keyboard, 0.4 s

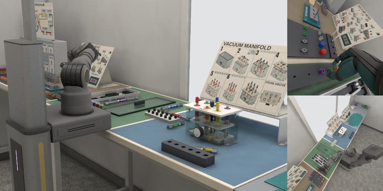R -387 468 2269, 0 100 -1, 11 1 99, 14, tips 13 21 105, 13 58 106, 5 37 63. Base. Camera 553, 0 23 97, 100 0 0

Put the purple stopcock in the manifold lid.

> f9
